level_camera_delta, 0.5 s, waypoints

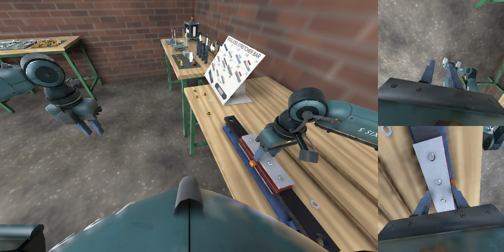R 258 376 227, 0 100 0, -97 0 -26, 50. L -329 326 291, 0 100 1, 100 0 5, 30. Base. Head 0 46. Camera 453, 0 72 70, 100 0 0

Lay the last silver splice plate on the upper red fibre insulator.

R500512500499499500513 L500501500499501500500 B501500500
